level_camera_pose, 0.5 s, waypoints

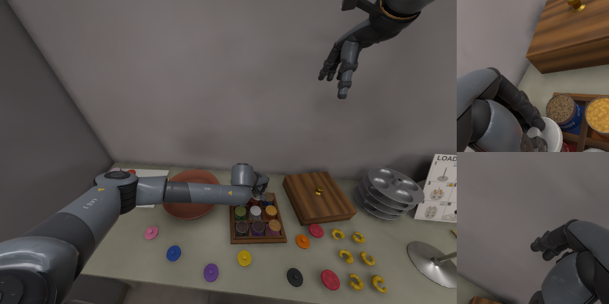R 259 146 412, 0 100 0, 14 0 99, 96, tips 17 -13 122, 29 106 123, 6 107 125, -18 107 121. L 132 615 415, 1 100 0, -69 1 -72, 7, tips 16 -33 123, 24 -56 125, 6 -56 125, -13 -42 56. Base. Camera 724, 0 67 74, 100 0 0
R565536353500600500514500599096t500500500i500500500m500500500r500500500 L533654354501600500431501428007t500500500i500500500m500500500r500500500 B500500500

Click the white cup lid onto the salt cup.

L530656339501600499430500429000t503476490i499514494m500513494
